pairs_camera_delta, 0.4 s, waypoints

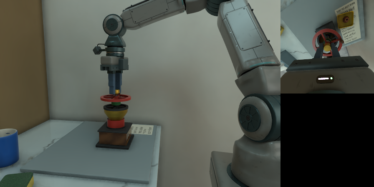R -91 -12 690, -2 99 17, 46 -14 88, 27. Camera 316, 1 -99 -17

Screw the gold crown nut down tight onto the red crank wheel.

position x=+0 y=+1 z=+1 rotation rx=-0.7 ry=+41.8 rz=+7.1 grip=-27
